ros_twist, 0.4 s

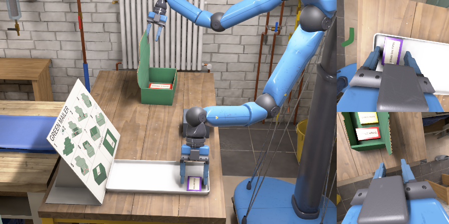R 687 -394 207, 29 43 -85, 96 -13 27, 45. L 530 538 28, 4 44 -90, 99 -11 0, 69. Base. Camera 644 1732 1008, -2 -86 -51, -100 2 0

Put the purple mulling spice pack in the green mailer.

right_twist: {linear: {x: 0.000, y: 0.000, z: 0.000}, angular: {x: 0.00, y: 0.00, z: 0.00}}
right_gripper: {position: 0.045}
left_twist: {linear: {x: 0.001, y: 0.001, z: -0.009}, angular: {x: 0.00, y: 0.00, z: 0.00}}
left_gripper: {position: 0.029}
cmd_vel: {linear: {x: 0.000, y: 0.000}, angular: {z: 0.000}}
